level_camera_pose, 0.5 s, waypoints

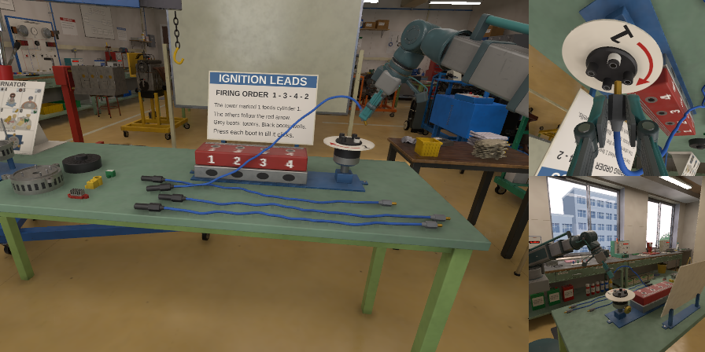R 307 144 861, -31 87 38, -58 14 -80, 18. Base. Camera 389, 1 38 92, 100 -3 0
R577536465469587538442514420018 B500500500

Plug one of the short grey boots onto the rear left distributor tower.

R568544480451568554427501432000
